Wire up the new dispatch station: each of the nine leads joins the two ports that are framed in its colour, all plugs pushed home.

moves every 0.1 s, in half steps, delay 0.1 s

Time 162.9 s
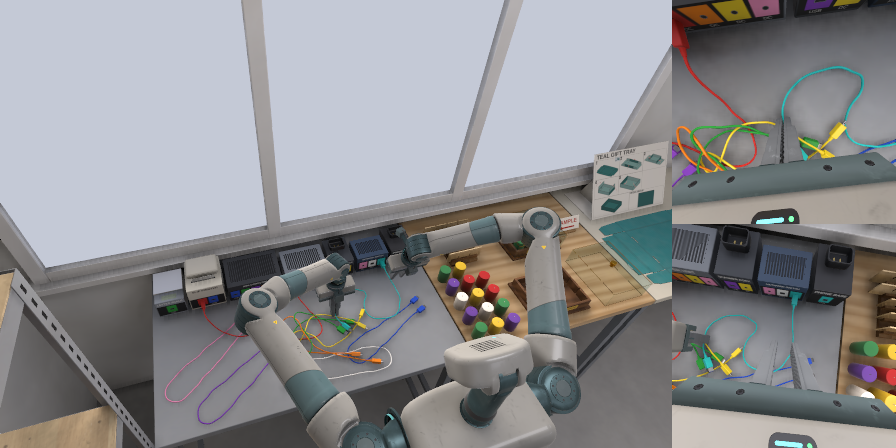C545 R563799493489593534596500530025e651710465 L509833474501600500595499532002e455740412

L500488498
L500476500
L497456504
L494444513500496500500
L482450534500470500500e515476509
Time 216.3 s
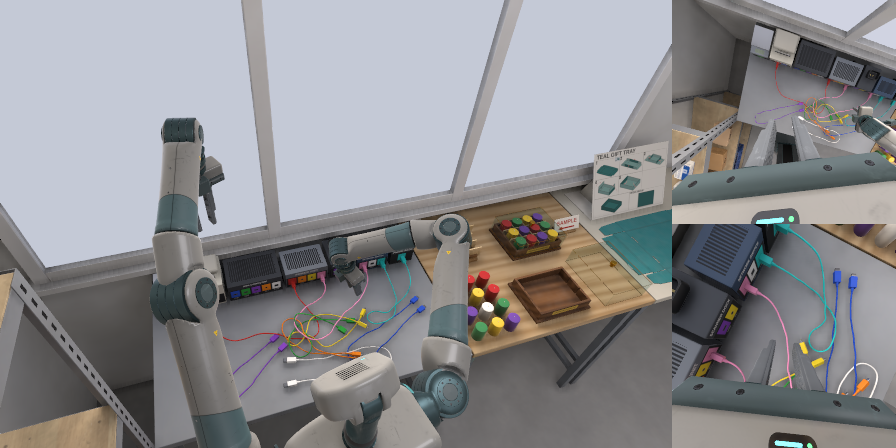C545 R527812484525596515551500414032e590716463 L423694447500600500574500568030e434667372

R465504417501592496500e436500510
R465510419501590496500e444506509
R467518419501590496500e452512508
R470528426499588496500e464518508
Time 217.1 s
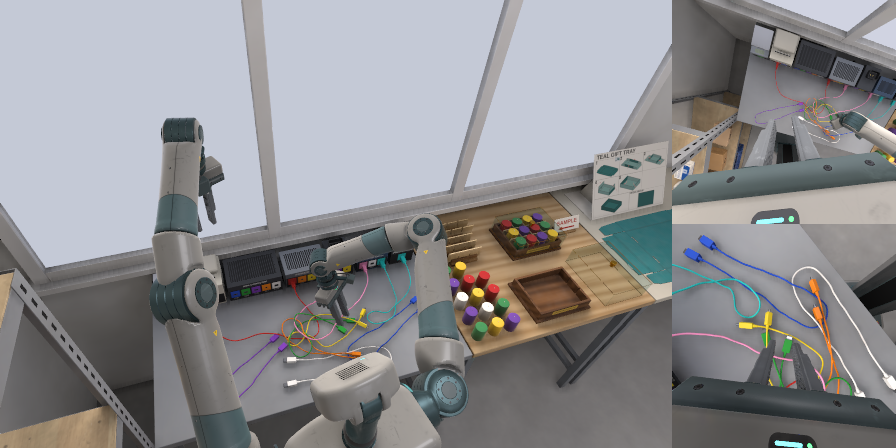C545 R516822458529594482446500416032e573720466 L423694447500600500574500568030e434667372

R496510487500510500500
hold
hold
hold
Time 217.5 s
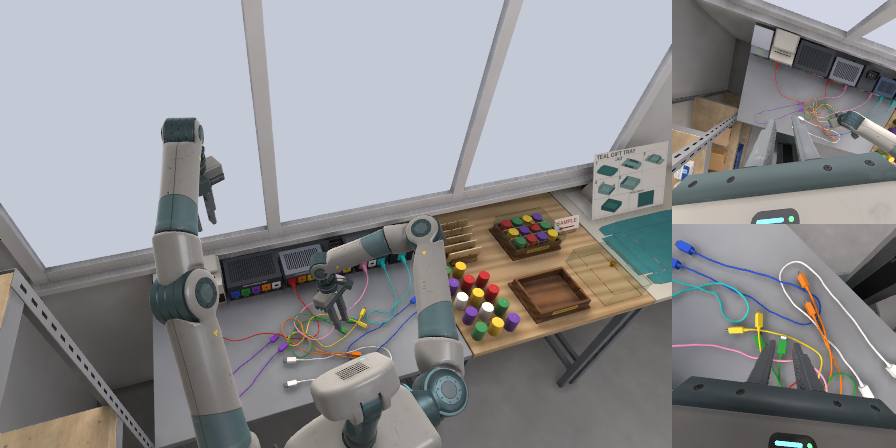C545 R516823457528594480443500418032e573721466 L423694447500600500574500568030e434667372

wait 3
R498498498
hold
hold
R500506500
R500516500500502500500
R502530502
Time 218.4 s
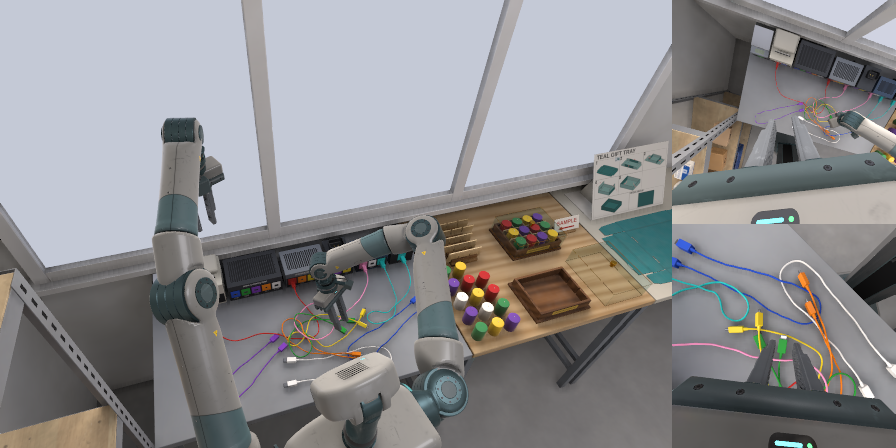C545 R516824457528594480443500418032e572721466 L423694447500600500574500568030e434667372

R502538502
R500536500
R500528498
R500518498
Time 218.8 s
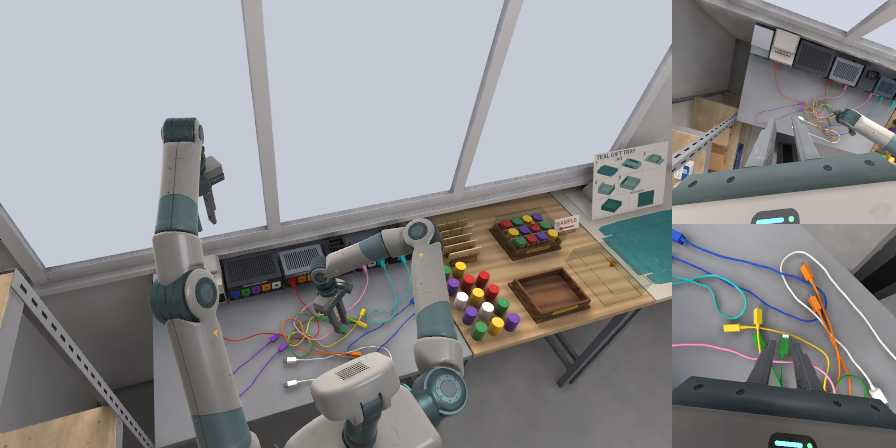C545 R516831458528594480442500418032e571725467 L423694447500600500574500568030e434667372

R500510498
hold
hold
hold
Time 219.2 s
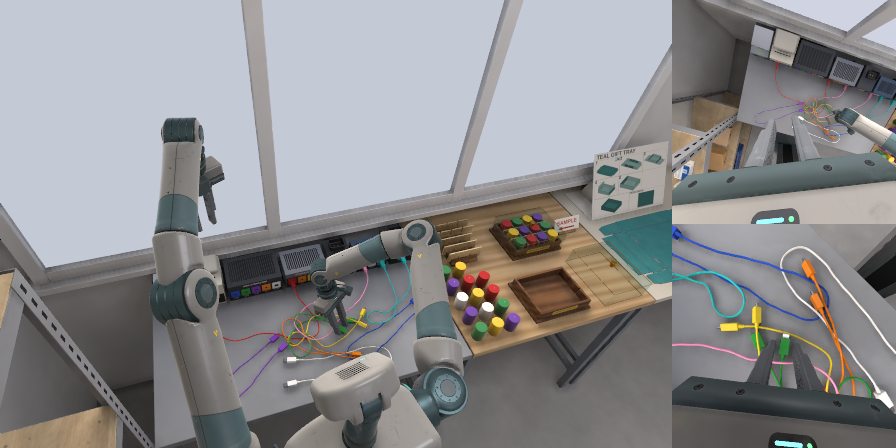C545 R516833458528594480442500418032e571727468 L423694447500600500574500568030e434667372

R500498498500500500468
hold
hold
hold
hold
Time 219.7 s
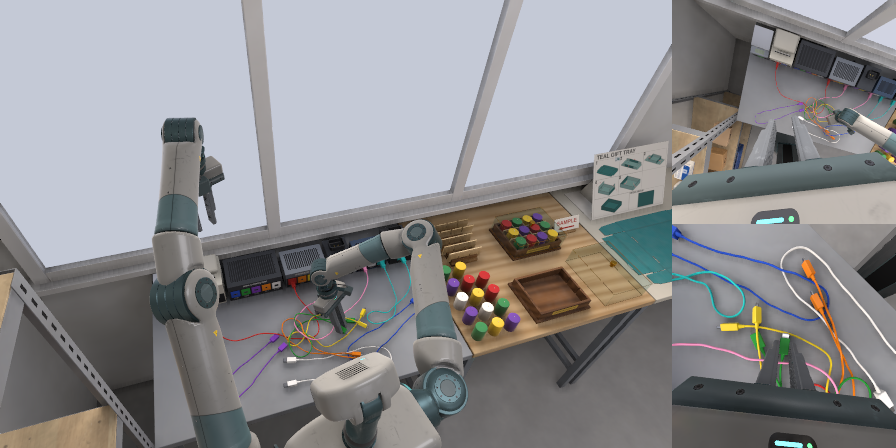C545 R516833458528594480442500418017e571727468 L423694447500600500574500568030e434667372

hold
R498488498
R498476498
R496450497
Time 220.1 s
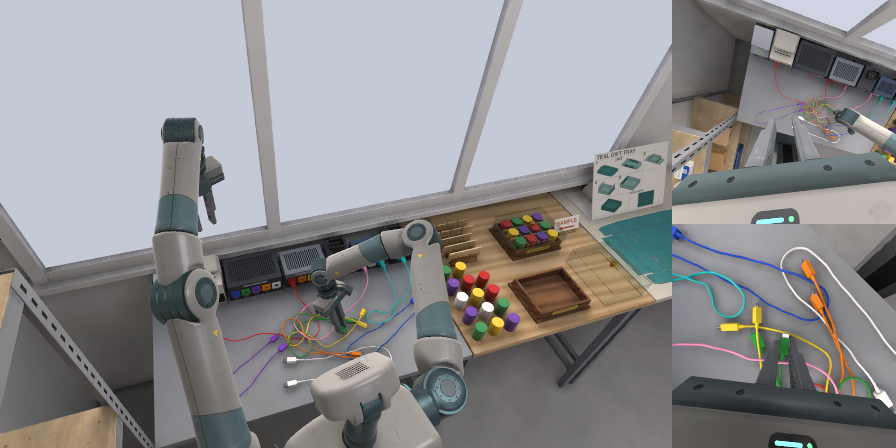C545 R516832458528594480442500418017e571727468 L423694447500600500574500568030e434667372

R494430497
R488416496e502452488
R485418495500500500500e496456489
R482434497e489462490
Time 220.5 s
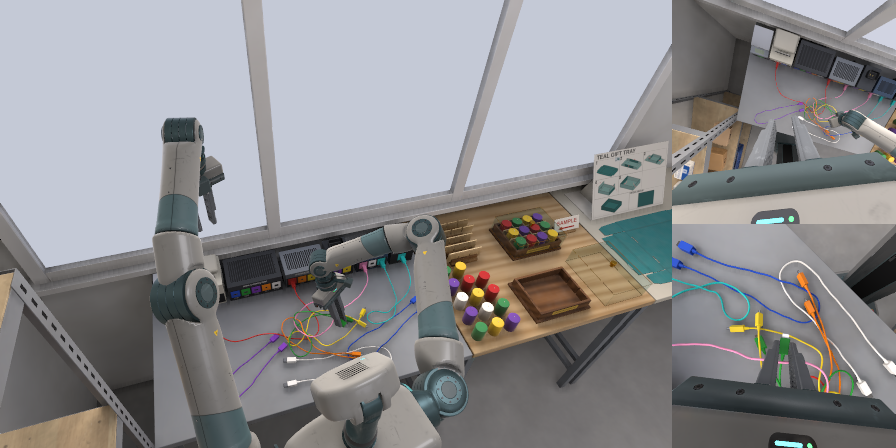C545 R515820457528594480442500419017e573721466 L423694447500600500574500568030e434667372

R484456497e491478494
R490478498
R496490497
R498496498
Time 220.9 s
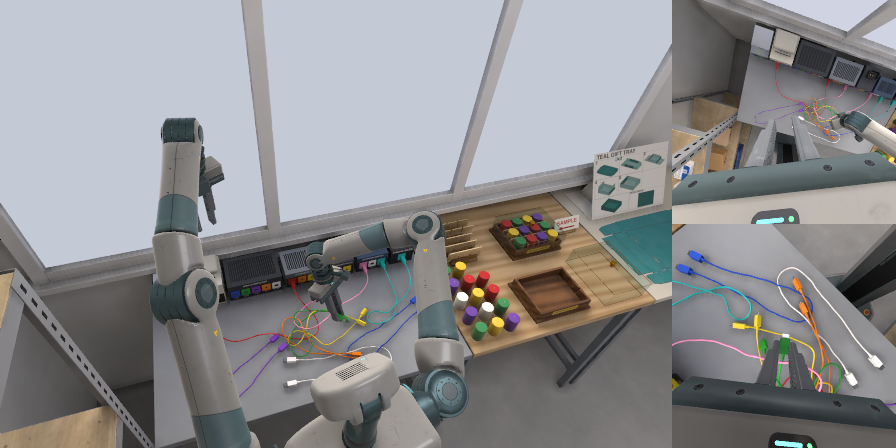C545 R512813457528594480442500418017e572715465 L423694447500600500574500568030e434667372

hold
hold
hold
R500480498
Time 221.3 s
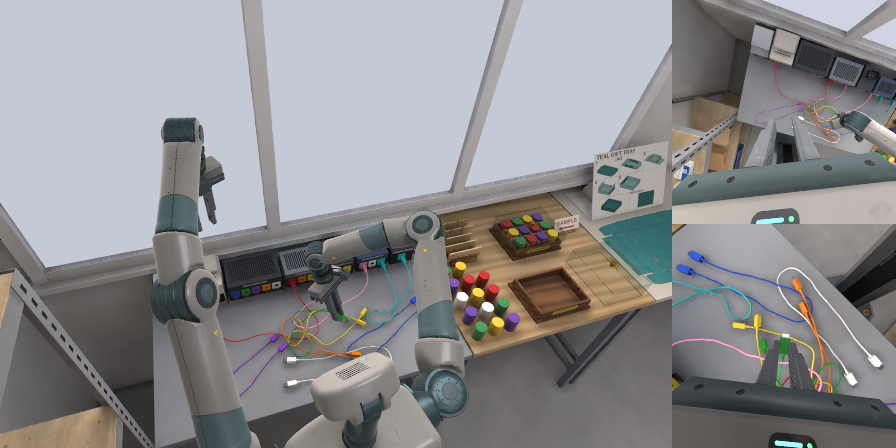C545 R512812457528594480442500419017e571715465 L423694447500600500574500568030e434667372

R498458498
R498416498502496502500
R496384497502492502500
R494358497503478507500e517432472
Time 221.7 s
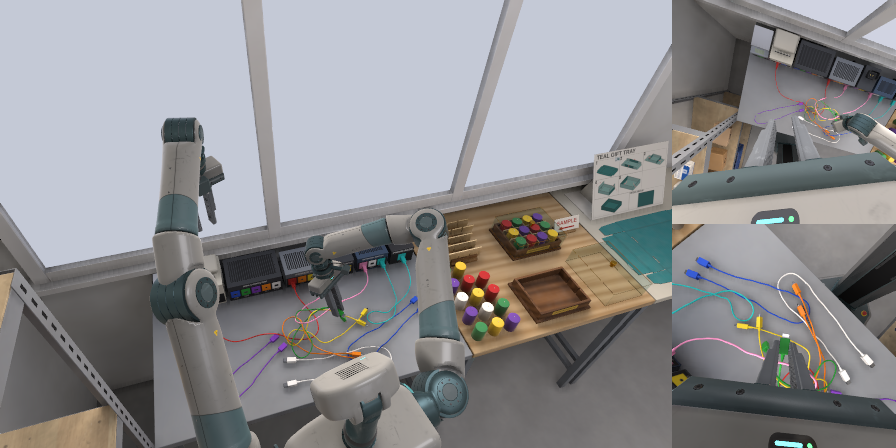C545 R512803457527594481443500418017e573712464 L423694448500600500574500568030e434667372

R495350495503464509500e517428468
R495346495506446515500e526432466
R492346497509430518500e535436463
R492344497516416523500e547442461
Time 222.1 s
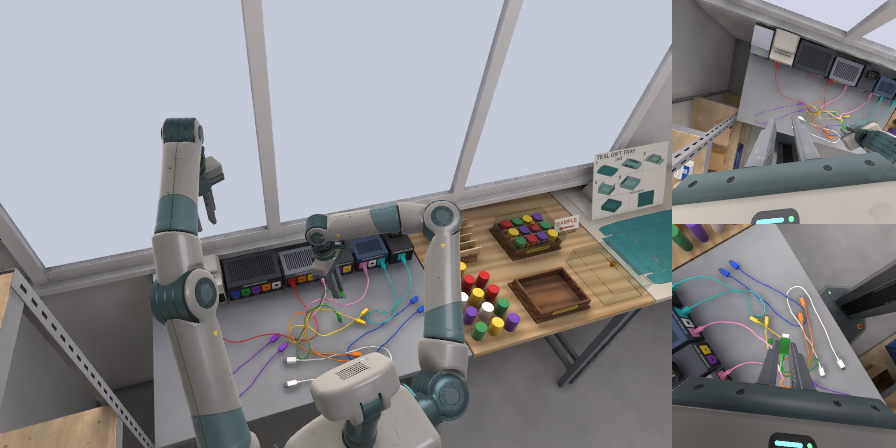C545 R511776457524597490466499406017e578699458 L423694447500600500574500568030e434667372

R492344497520410524500e553450462
R494346497525416522500e553454460
R494346497527428519500e547456459
R492346497530436515500e539456458
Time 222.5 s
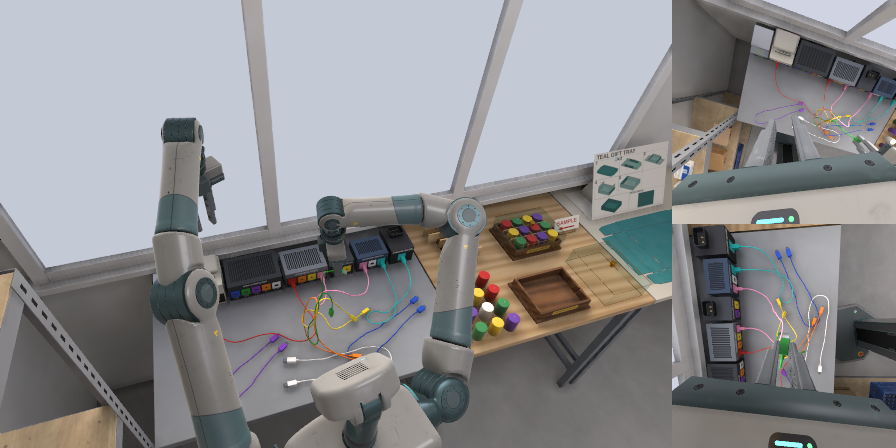C545 R510744457506599515523513404017e590686448 L423694447500600500574500568030e434667373

R492346497534442514500e535460459
R490346496538444512500e533464461
R492346497543444511500e533466461
R492344497545446510500e531470463
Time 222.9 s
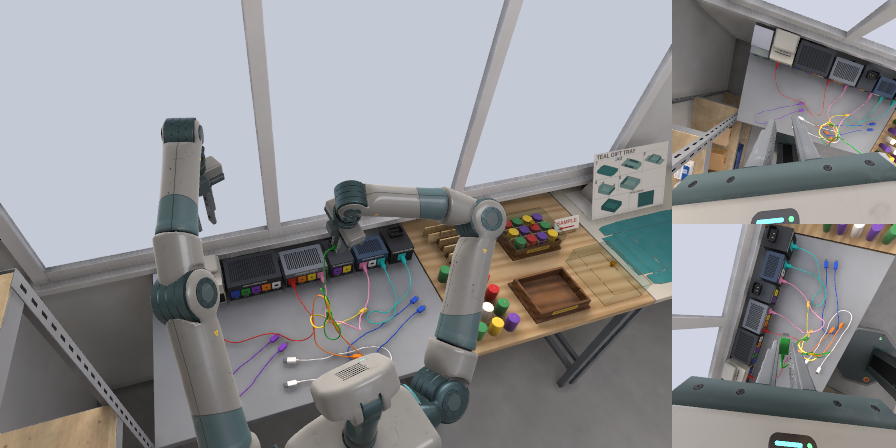C545 R508720457490594534550534420017e595681443 L423694447500600500574500568030e434668373

R492344497549448508500e530472464
R492346497552450507500e526476466
R492346497554452503500e524478467
R492346497559456500500e519480469
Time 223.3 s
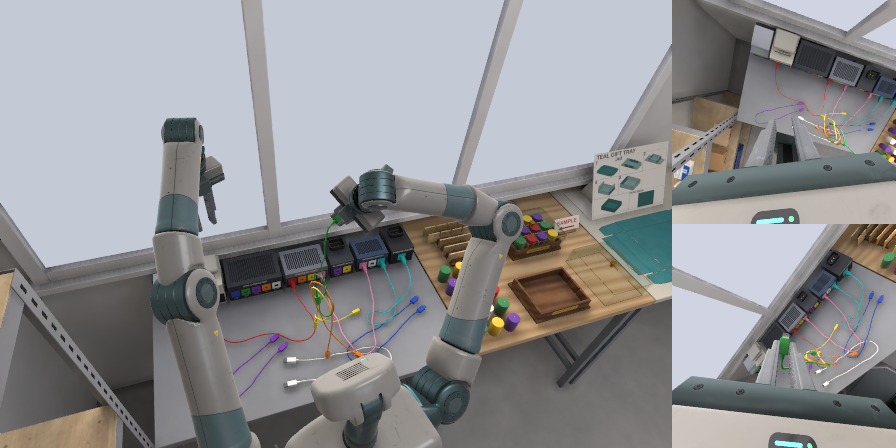C545 R507688457469577556571558460017e602674434 L423694447500600500574500568030e434668373

R492344497563458496500e517480470
R490346496581458489500e523486471
R492346497596458484500e530494477
R493344495601462480500e531500483
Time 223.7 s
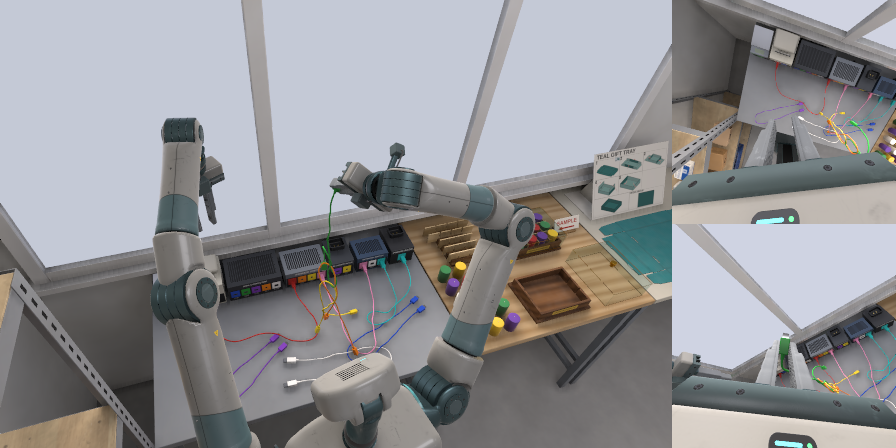C545 R506661457454547576579561510017e607671428 L423694447500600500574500568030e434668373

R493344495593470479500e524502488
R491344494580478481500e508496487
R490344496566486483500e496488487
R491348494551492488500e482478485
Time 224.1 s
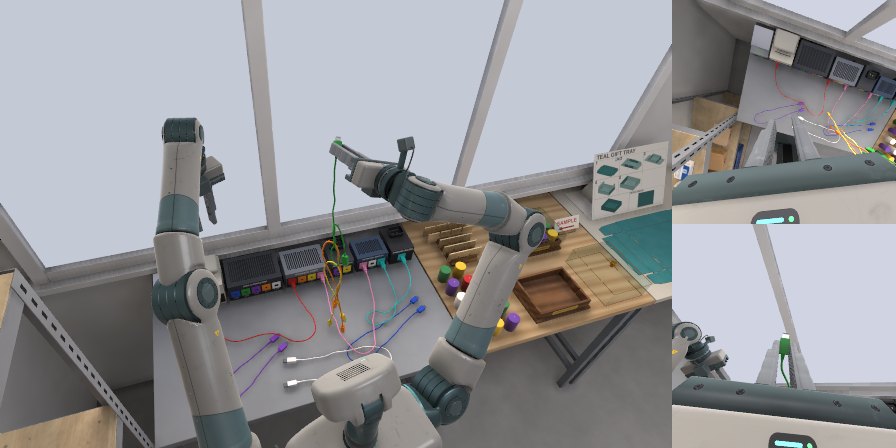C545 R505632457445511583580535549017e609670425 L424694447500600500574500568030e434668373

R491358494536496492500e471470481
R495388493521498495500
R497422495
R499458496
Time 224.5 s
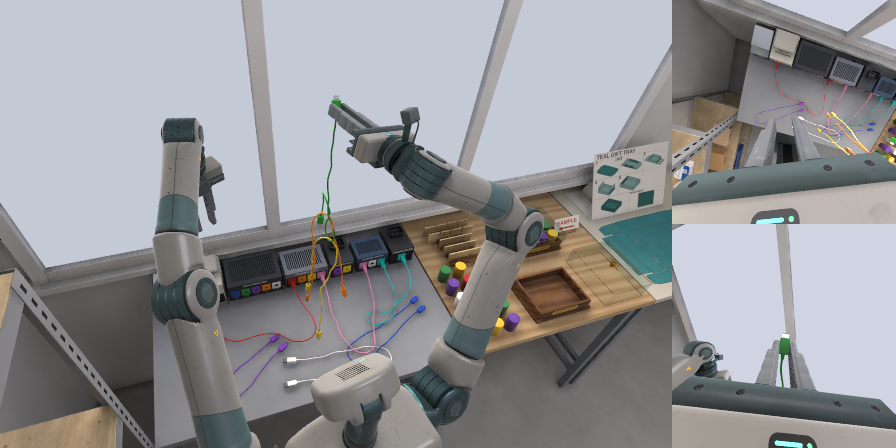C545 R504611457443500582580523555017e604664421 L423694447500600500574500568030e434668373

hold
hold
hold
hold
